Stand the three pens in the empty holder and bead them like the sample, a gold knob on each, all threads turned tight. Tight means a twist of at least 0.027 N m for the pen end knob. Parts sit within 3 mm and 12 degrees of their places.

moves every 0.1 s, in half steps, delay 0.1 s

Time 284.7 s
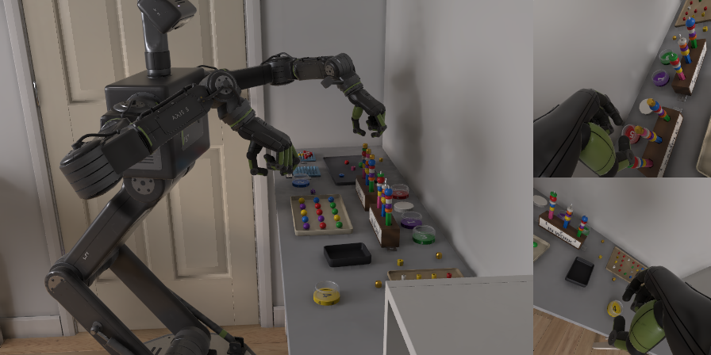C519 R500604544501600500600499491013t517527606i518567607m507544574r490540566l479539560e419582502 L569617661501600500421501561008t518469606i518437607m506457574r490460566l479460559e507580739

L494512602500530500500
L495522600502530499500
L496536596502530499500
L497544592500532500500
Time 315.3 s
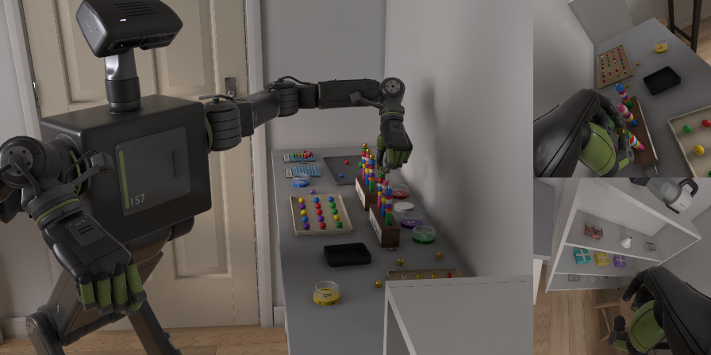C519 R446604418501600500582499442013t517527606i518567607m507544574r490540566l479539560e354581423 L570627611477597496487501599003t518467606i518442608m507456568r490459561l478460555e508583640

Lt500505500i500496500
hold
L499498498t500501500i499496500m500500502r500500501l500500501
Lm500500504r500500502l500500502
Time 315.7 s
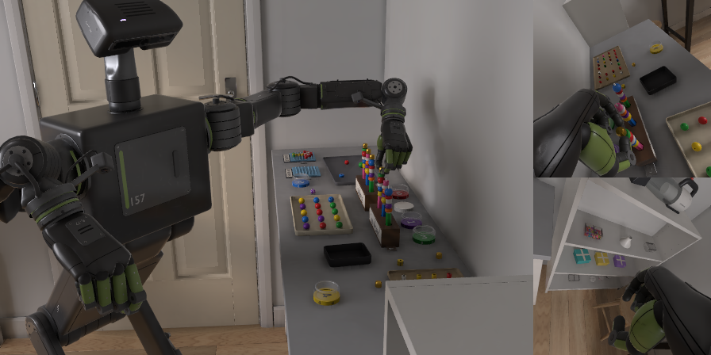C519 R446604418501600500582499442013t517527606i518567607m507544574r490540566l479539560e354581423 L570628611476597497489500599010t518471606i518438608m507456568r490459561l478460555e509582639

Lm500501504r500501503
Lt499499500m500500504r500501503l500500502
Lr500500502
Lr500500502l501500502
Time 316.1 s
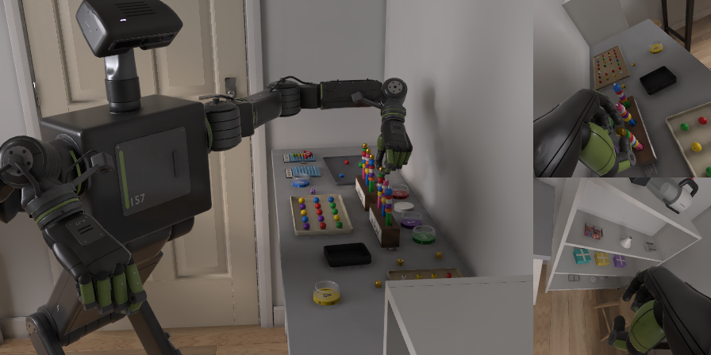C519 R446604418501600500582499442013t517527606i518567607m507544574r490540566l479539560e354581423 L570628611476597497489500599010t518470606i517435608m507456573r490460564l478460558e509582639

hold
hold
L499488498
L499470498
L499454496500498498500
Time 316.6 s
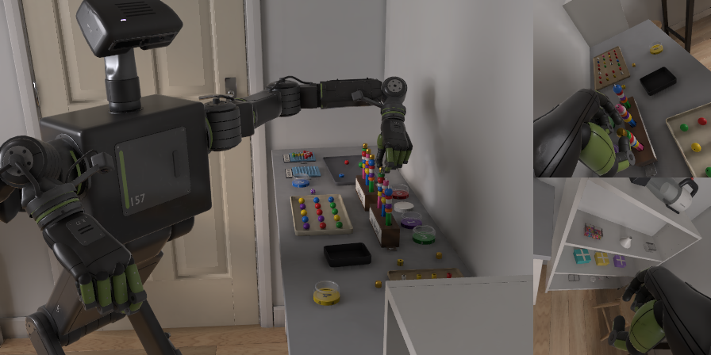C519 R446604418501600500582499442013t517527606i518567607m507544574r490540566l479539560e354581423 L570626611476597497489500599010t517470606i517435608m507456574r490460566l479460559e509582639

L498442493500496498500t500499500i500501500
L492450482502486500500i500502499
L486472465502474499500t501496498i501504498m500500498r500500498l500500499
L480488447501460496500t500498499i500502499m499500500r501500500l500501500e443510522
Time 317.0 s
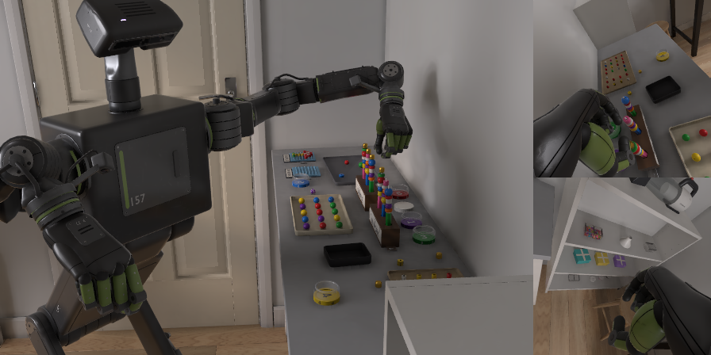C519 R446604418501600500582499442013t517527606i518567607m507544574r490540566l479539560e354581423 L569616608477597496481499598008t517469606i518437607m507456574r490460566l479460559e507581640

L474494433501448496500t501496499i501504499m500500498r500500498l500500498
L470496424501442494500t500502501i500499501m500500502r500500501l500500501
L470496422501438494500
L477498422503438495500
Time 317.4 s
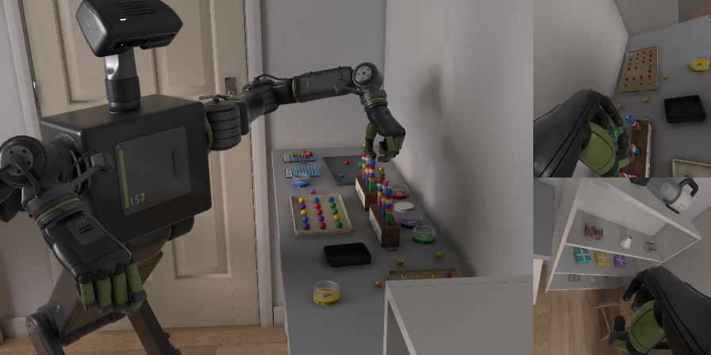C519 R446604418501600500582499442013t517527606i518567607m507544574r490540566l479539560e354581423 L563615594484598490444499583005t518467605i518439607m506456573r490460565l478461559e493582646

L484498419503440497500e474474506
L499498423503440497500e507468496
L522500431505440497500e542472488
L538512442504440499500
